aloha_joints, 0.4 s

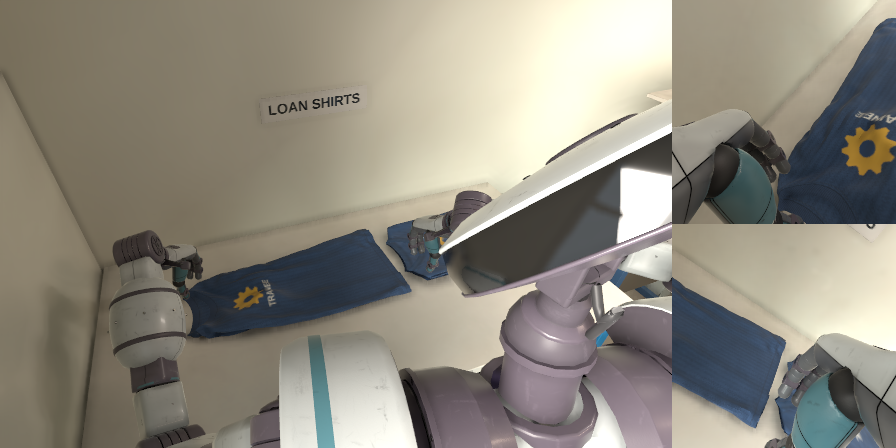R joints 77 51 -74 119 42 -72 58, 650 -125 206, 0 1 -100, 98 21 0, 52, tips 21 22 153, 30 94 154, 6 95 155. L joints 35 31 13 90 41 -82 -22, 712 521 130, 0 0 -100, -98 21 0, 52, tips 22 -22 153, 30 -95 155, 6 -94 154. Torso joints 538. Base. Camera -129 212 959, 78 -10 -62, -13 -99 -1
[0.604, 0.539, 0.221, 1.566, 0.708, -1.437, -0.383, 0.44, 0.022, -0.022, 0.153, 0.030, -0.095, 0.155, 0.006, -0.094, 0.154, 1.338, 0.882, -1.286, 2.085, 0.733, -1.261, 1.012, 0.44, 0.021, 0.022, 0.153, 0.030, 0.094, 0.154, 0.006, 0.095, 0.155, 0.538, 0.000, 0.000, 0.000]

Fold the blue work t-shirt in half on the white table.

[0.586, 0.528, 0.227, 1.598, 0.675, -1.439, -0.333, 0.44, 0.022, -0.022, 0.153, 0.030, -0.095, 0.155, 0.006, -0.094, 0.154, 1.333, 0.860, -1.290, 2.048, 0.725, -1.248, 1.002, 0.44, 0.021, 0.022, 0.153, 0.030, 0.094, 0.154, 0.006, 0.095, 0.155, 0.538, 0.000, 0.000, 0.000]
